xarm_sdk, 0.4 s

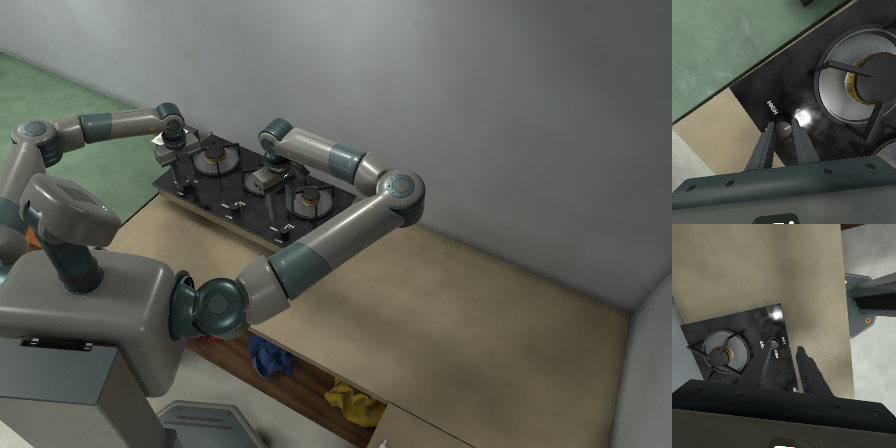R 492 -289 1093, 0 0 -100, -70 72 0, 46. L 698 58 963, 1 0 -100, 66 -75 0, 29. Base. Camera -449 -463 2116, 66 2 -75, 7 -100 4
right.set_servo_cartesian([491.5, -288.5, 1093.2, -179.8, 0.0, -135.8])
right.set_gripper_position(306)
left.set_servo_cartesian([697.9, 57.6, 963.2, 179.7, -0.2, 41.6])
left.set_gripper_position(193)
base.move(0.0, 0.0, 0.0)

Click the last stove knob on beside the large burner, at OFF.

right.set_servo_cartesian([494.4, -288.5, 1092.5, -179.8, -0.1, -135.8])
left.set_servo_cartesian([697.5, 58.5, 964.2, 180.0, 0.0, 41.5])
left.set_gripper_position(0)
base.move(0.0, 0.1, 0.0)
